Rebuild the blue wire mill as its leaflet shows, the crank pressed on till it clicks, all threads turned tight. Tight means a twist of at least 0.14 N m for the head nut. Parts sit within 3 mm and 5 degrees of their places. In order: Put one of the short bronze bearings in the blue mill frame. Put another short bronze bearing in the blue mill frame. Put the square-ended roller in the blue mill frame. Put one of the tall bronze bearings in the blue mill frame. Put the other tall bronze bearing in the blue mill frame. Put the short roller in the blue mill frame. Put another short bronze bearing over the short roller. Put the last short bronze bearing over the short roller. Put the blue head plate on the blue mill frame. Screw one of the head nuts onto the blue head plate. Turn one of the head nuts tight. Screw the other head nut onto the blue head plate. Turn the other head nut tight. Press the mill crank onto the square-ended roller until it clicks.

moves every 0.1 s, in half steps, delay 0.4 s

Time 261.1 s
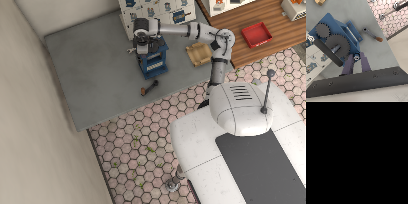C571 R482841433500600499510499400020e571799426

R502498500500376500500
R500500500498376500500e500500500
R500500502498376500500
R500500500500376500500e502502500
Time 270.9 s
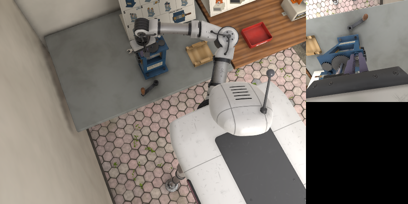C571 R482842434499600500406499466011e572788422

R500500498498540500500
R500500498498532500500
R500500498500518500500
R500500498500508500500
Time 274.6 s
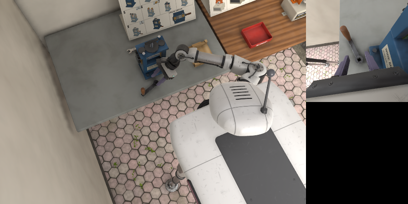C571 R496885416443576470454501589046e615835403

hold
hold
R500502500
R500502502500502498460
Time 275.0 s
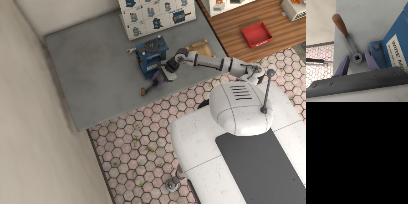C571 R496893416443576470454501589046e614839402

R500502502500502498460
R500500500500500500460
R500500500500498500461
R500500500500500500500
hold
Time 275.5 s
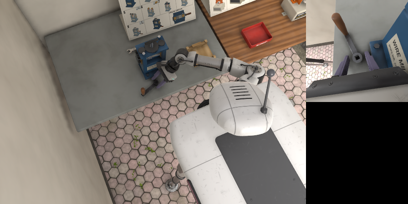C571 R496893417443576470455501589046e614839402

hold
hold
hold
hold
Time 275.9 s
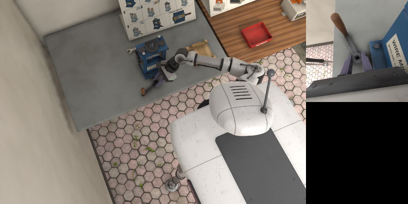C571 R496893417443577470455501589026e614839402

R504472500e504492498
R512446497502496498500e508474499
R547428493509472489500e512444503
R586428486518446480500e512424503
R612426487527432474500e519410494
R620426486532426477500e528412481
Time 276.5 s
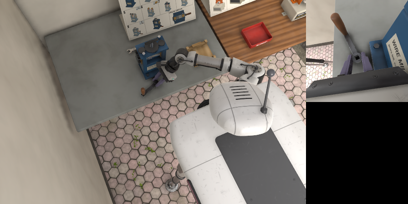C571 R496890417443577471455501589026e615837402

R622426488536424481500e536420461
R622426490538424486500e544434444
R619424492539426492500e554452423
R615422493540424498500e562474404
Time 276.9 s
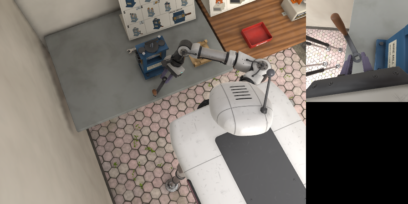C571 R511877415463586466430498571026e618824402

R613424493540424504500
R609426495539424510500
R597430499537426516500e553526365
R578440508534428519500e538538383
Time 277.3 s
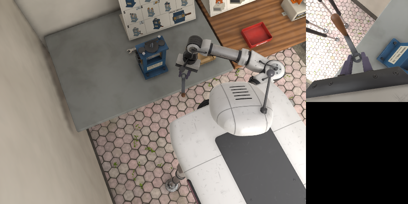C571 R535862413487597479403493525026e627811391

R537464530532428523500e516562441
R493490554527426529500
R450514578523426532500
R425528589519426536500
